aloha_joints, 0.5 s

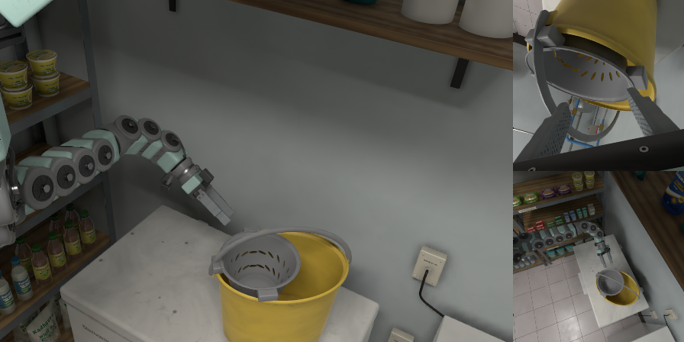R joints -54 23 23 2 -38 -30 66, 727 -75 361, 6 -79 -60, 83 38 -41, 72. Torso joints 578. Base. Camera -166 -612 1245, 73 37 -57, 50 -86 7
[-0.938, 0.409, 0.405, 0.032, -0.672, -0.516, 1.147, 0.65, 0.578, 0.000, 0.000, 0.000]

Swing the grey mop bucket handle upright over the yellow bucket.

[-0.885, 0.422, 0.362, 0.044, -0.684, -0.509, 1.153, 1.00, 0.578, 0.000, 0.000, 0.000]
